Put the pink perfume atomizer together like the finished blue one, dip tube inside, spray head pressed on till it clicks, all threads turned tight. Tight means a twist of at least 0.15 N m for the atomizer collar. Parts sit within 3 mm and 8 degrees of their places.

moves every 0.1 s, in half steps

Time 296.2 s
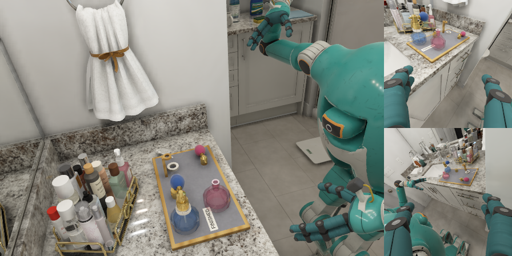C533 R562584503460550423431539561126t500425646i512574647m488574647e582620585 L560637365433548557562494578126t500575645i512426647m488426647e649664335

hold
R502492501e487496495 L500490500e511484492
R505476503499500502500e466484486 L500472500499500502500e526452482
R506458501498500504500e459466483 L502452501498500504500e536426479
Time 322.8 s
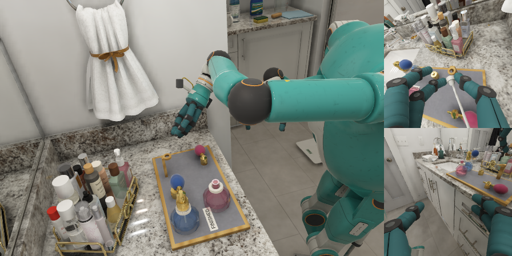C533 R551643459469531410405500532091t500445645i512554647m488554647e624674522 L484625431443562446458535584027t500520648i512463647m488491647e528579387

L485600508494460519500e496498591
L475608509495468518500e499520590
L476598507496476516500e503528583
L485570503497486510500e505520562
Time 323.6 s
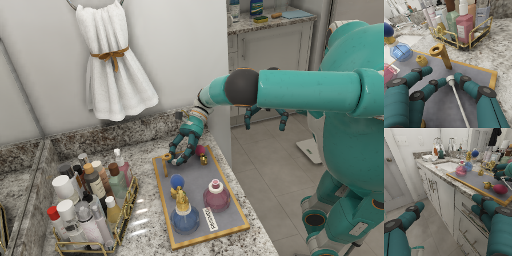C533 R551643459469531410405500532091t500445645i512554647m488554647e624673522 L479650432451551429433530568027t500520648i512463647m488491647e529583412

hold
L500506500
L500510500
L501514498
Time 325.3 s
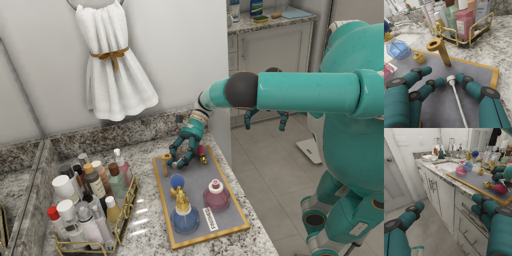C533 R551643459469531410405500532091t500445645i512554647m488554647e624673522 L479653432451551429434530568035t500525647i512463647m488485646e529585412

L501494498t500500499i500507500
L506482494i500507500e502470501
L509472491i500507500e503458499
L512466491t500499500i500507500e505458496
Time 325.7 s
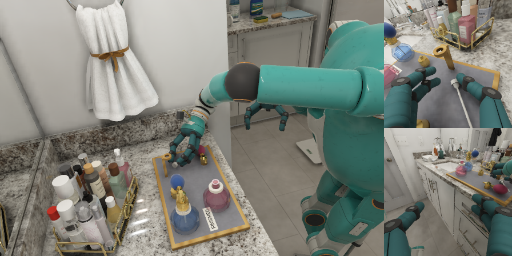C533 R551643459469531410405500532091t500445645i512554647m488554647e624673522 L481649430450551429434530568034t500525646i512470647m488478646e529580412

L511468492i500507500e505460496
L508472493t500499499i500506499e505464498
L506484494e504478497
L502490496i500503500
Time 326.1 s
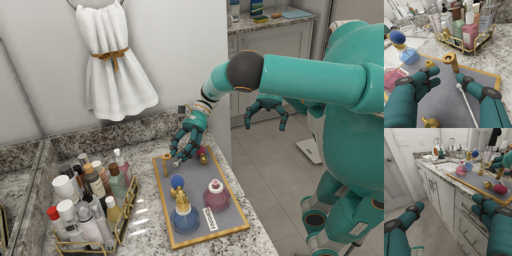C533 R551643459469531410405500532091t500445645i512554647m488554647e624673522 L482643429450551430434530568029t500524645i512477646m488478646e530572411

L501498498
hold
hold
hold
L496502503513496498500
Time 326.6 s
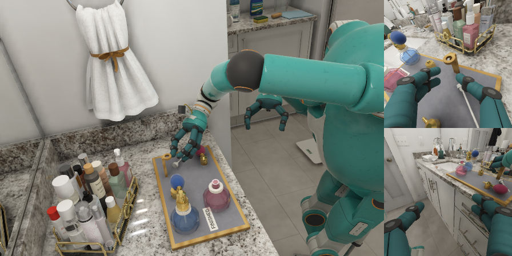C533 R551643459469531410405500532091t500445645i512554647m488554647e624673522 L482643429451552430434530568029t500524645i512478647m488478646e530572411

L493504505528492495500t500497499i500503499m500502499
L490508506545488492500t500499500i500501500m500501500
L490510506556484489500t500498500i500502500m500502500
L492508507558478486500t500495499i500504499m500504499
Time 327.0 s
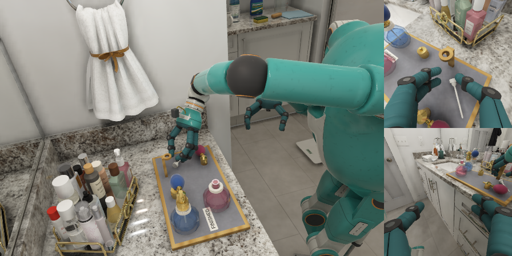C533 R551643459469531410405500532091t500445645i512554647m488554647e624673522 L481646431462576448427510568025t500522645i512480646m488480646e529571400

L493506508559476484500t500501500i500499500m500499500
L492506507558474481500t500501501
L490502501557474479500m500498501
L490498497555472475500
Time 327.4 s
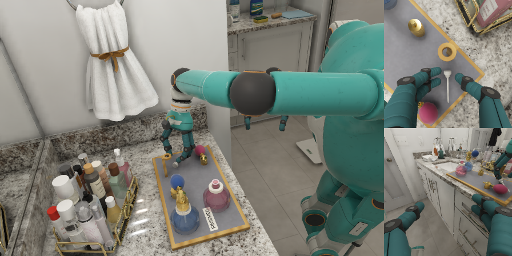C533 R551643459469531410405500532091t500445645i512554647m488554647e624673522 L479647433483596480415496552026t500522646i512479646m488479646e530573386

L492494493552470471500
L491492491550470470500
L490490485549470468500
L490494485546472466500
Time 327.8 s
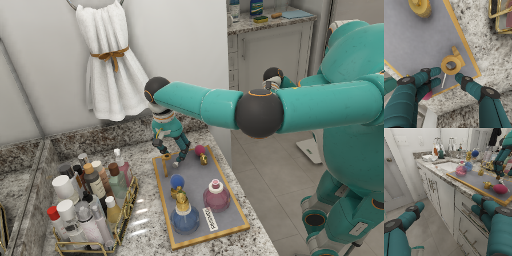C533 R551643459469531410405500532091t500445645i512554647m488554647e624673522 L478645431507598516405502530026t500522646i512479646m488479646e531579375

L491498486540474465500
L496508491530480471500
L499516497520486479500
L502512501510492490500
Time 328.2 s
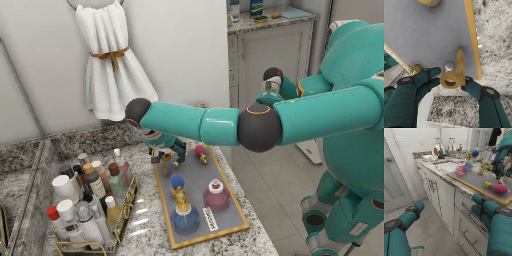C533 R551643459469531410405500532091t500445645i512554647m488554647e624673522 L477646431522590537403516518026t500522646i512479646m488479646e531587374

L500504500
L500500500500500500500
hold
L500502500
L501510503
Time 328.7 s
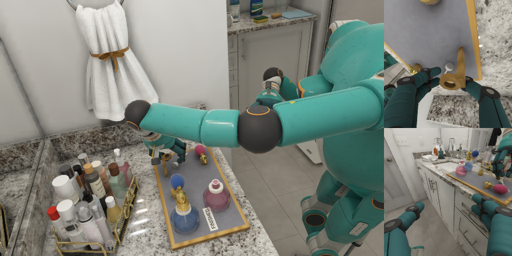C533 R551643459469531410405500532091t500445645i512554647m488554647e624673522 L477646431522590538403516518026t500522646i512479646m488479646e531588374

L502518508500502500500
L502522508
L502522505
L503522504
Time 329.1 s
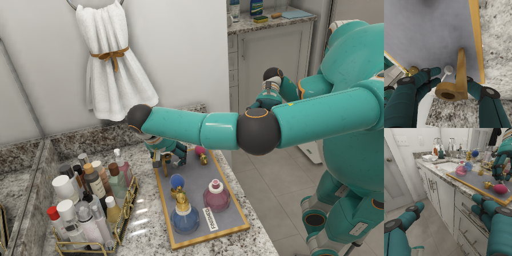C533 R551643459469531410405500532091t500445645i512554647m488554647e624673522 L478651432522590538403516519026t500522646i512479646m488479646e530590375

L504520505
L501512503
hold
Lt500501500
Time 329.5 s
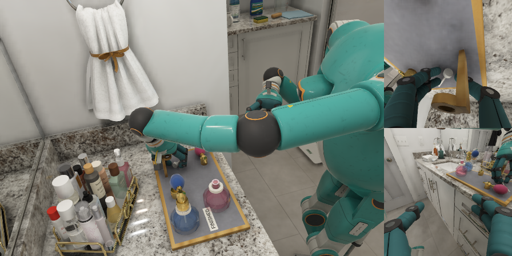C533 R551643459469531410405500532091t500445645i512554647m488554647e624673522 L478653433522590538403515519025t500521645i512479646m488479646e530591375

hold
Lt500502500
L502504501t500503501
L502502501
hold
L502502501
hold
Lt500503501
Lt500501501i500503501m500496500
Lt500497501m500495500
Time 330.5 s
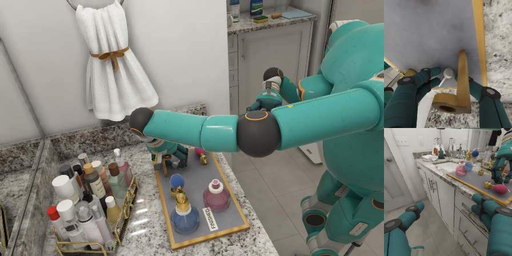C533 R551643459469531410405500532091t500445645i512554647m488554647e624673522 L478653433522590538403515519026t500521645i512480647m488478647e530591375

hold
Li500503501m500495501
Li500503501m500495501
Lm500495500
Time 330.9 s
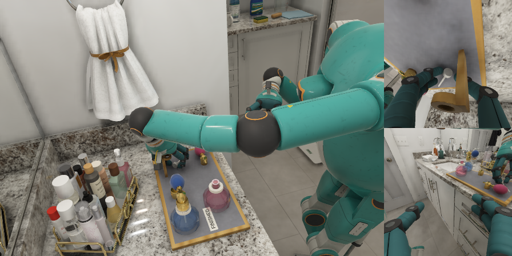C533 R551643459469531410405500532091t500445645i512554647m488554647e624673522 L478653433521590538403515519026t500520646i512483648m488472647e530591375

Li500504500m500496500
Li500505499m500496499
Lm500495500
Lt500499501m500495500
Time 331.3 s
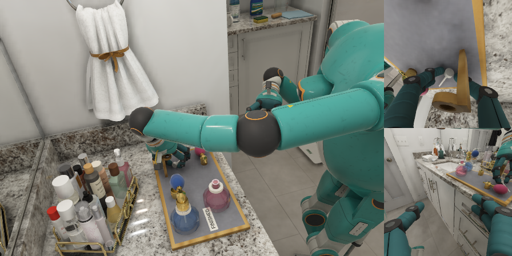C533 R551643459469531410405500532091t500445645i512554647m488554647e624673522 L478653433522590538403516519027t500520646i512486648m488467647e530591375

Li500502500m500495500
Lt500499501i500503500
hold
L502502501t500499500i500502499
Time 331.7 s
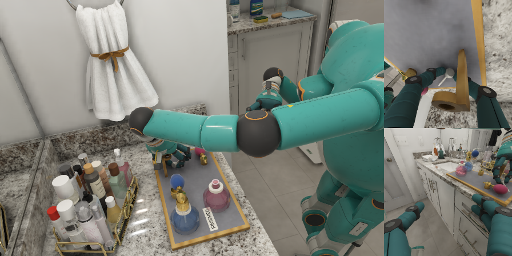C533 R551643459469531410405500532091t500445645i512554647m488554647e624673522 L478652433521590538403515519027t500519647i512488648m488463647e530591375

L501492498501504503500i500502499
L499476497503508506500i500503499
L501460498510518519500
L505458498515530531500t500498501
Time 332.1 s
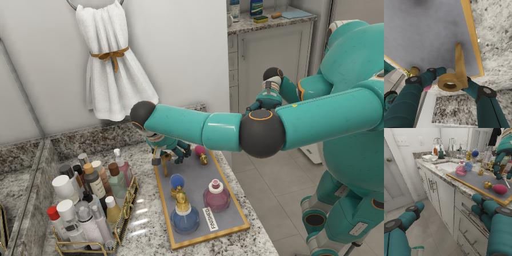C533 R551643459469531410405500532091t500445645i512554647m488554647e624673522 L478647433516590540404504529027t500519647i512489648m488463647e531588371

L511462497517536541500
L515466497516538545500t500497500i500503499
L518466492514538546500t500497500e536482429
L523468483510538549500e543482428
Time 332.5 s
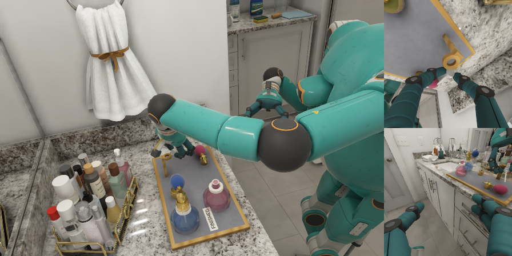C533 R551643459469531410405500532091t500445645i512554647m488554647e624673522 L480640432500588547418473550026t500518648i512489648m488463647e538585357

L531468469509538550500e554484420
L539462453506538551500
L547464434503536549500
L551458423502536551500
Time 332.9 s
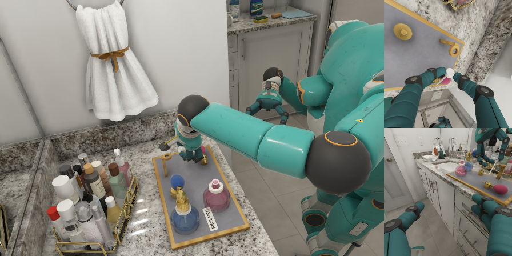C533 R551643459469531410405500532091t500445645i512554647m488554647e624673522 L488632422481582554451444567026t500518649i512488648m488463647e553580338

L554460418497534551500
L555460416494534553500
L552460421493532555500
L548462428491530554500
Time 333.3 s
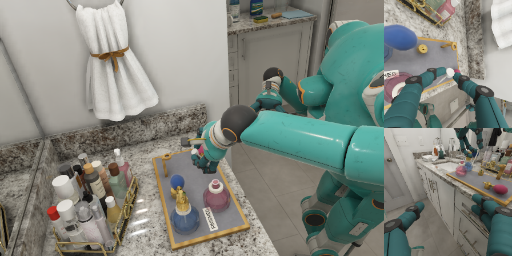C533 R551643459469531410405500532091t500445645i512554647m488554647e624673522 L501621402461571559500436577026t500518649i512488648m488463647e579571324

L545466438488528552500
L540472447485526553500
L534480455483524552500
L530486462482520550500
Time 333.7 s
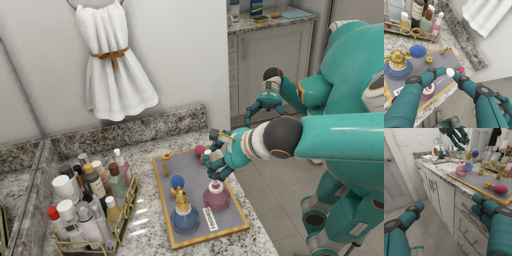C533 R551643459469531410405500532091t500445645i512554647m488554647e624673522 L509615391446559560537452580026t500518649i512488648m488463647e601559322

L521496475485516540500
L512506486489512528500
L503508495494506515500
L501504498497502505500
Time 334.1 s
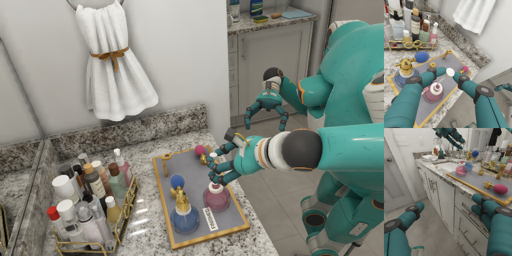C533 R551643459469531410405500532091t500445645i512554647m488554647e624673522 L511616388440552560550465580026t500518649i512488648m488463647e609560322

hold
hold
L500502500502500496500
L500504500505500491500
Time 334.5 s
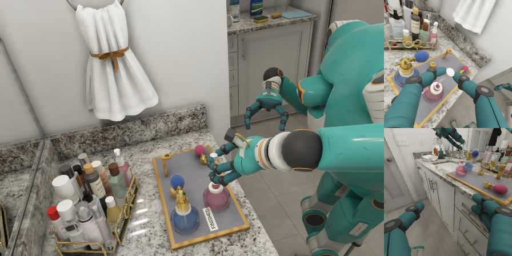C533 R551643459469531410405500532091t500445645i512554647m488554647e624673522 L511616388440552561550465579026t500518649i512488648m488463647e609560321

L498504499504500488500
L498506499503500490500
L500510500503500495500
L500512500
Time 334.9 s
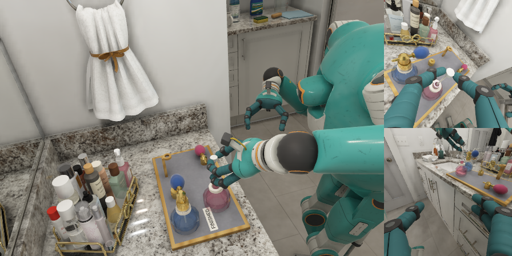C533 R551643459469531410405500532091t500445645i512554647m488554647e624673522 L511618388444554562547459578026t500518649i512488648m488463647e607560321

L500508500
hold
hold
hold
L500518500
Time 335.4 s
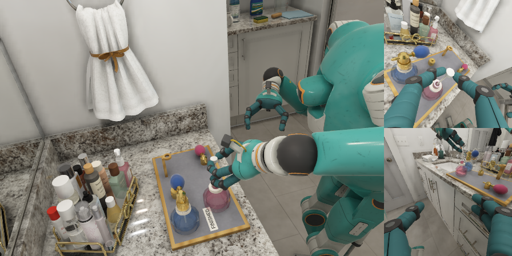C533 R551643459469531410405500532091t500445645i512554647m488554647e624673522 L511618388444554562547459578026t500518649i512488648m488463647e607560321

L500538500
L500548500
L501548498
L499542497
